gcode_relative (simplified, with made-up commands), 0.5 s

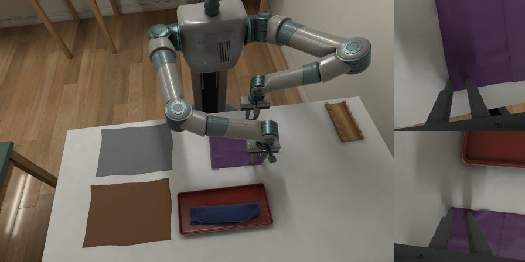R 603 132 880, 0 0 -100, -8 -100 0, 28. L 383 151 880, 0 0 -100, -8 -100 0, 28. Base. Camera 1036 -133 1934, -51 1 -86, 11 99 -6

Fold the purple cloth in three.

T1 G91 G1 X0.3 Y0.4 Z-5.8
T2 G91 G1 X-0.2 Y0.3 Z-5.5
